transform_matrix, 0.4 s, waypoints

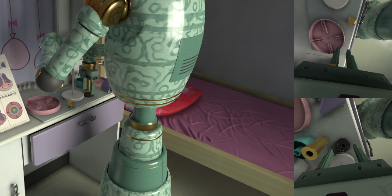R 406 -82 40, 0 0 -100, -97 23 0, 64. L 389 163 126, 0 -1 -100, -100 5 0, 20. Base. Camera -647 1036 752, 48 -77 -43, -82 -57 11
right matrix: -0.232 -0.973 0.000 0.406 -0.973 0.232 -0.002 -0.082 0.002 -0.001 -1.000 0.040; gripper: 0.064
left matrix: -0.054 -0.999 0.001 0.389 -0.998 0.054 -0.012 0.163 0.012 -0.001 -1.000 0.126; gripper: 0.020
base: 0.000 0.000 0.000

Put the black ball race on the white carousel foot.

right matrix: -0.231 -0.973 0.002 0.406 -0.973 0.231 -0.001 -0.082 0.001 -0.002 -1.000 0.020
left matrix: -0.066 -0.998 0.010 0.388 -0.998 0.066 -0.008 0.162 0.008 -0.010 -1.000 0.127
